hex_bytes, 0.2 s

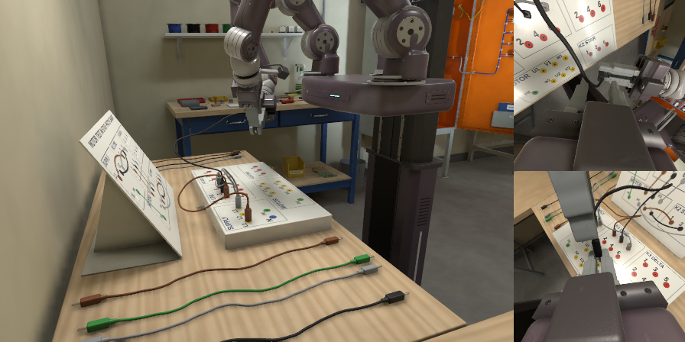R -8 192 990, -16 58 -80, -98 0 19, 12. L -8 148 949, 11 82 56, 16 -57 80, 40. Base. Camera 1210, -1 31 95, 100 3 0

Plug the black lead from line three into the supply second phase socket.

800800800800800800FFC8448018C48127F87FA93C800800800
